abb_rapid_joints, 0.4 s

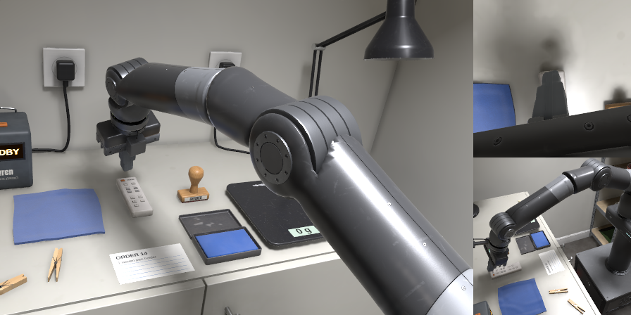R joints -17 60 -5 45 -8 56 8, 885 183 54, 37 -10 -92, 15 -97 17, 0. Camera 10 427 554, 78 -44 -45, -42 -89 15
MoveAbsJ [-17.3,60.1,-5.4,45.0,-7.8,55.9,8.0], vmax, fine, tool0;
g_MoveTo 0.0;

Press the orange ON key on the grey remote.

MoveAbsJ [-17.4,61.2,-5.5,45.2,-7.9,54.6,8.4], vmax, fine, tool0;
g_MoveTo 0.9;
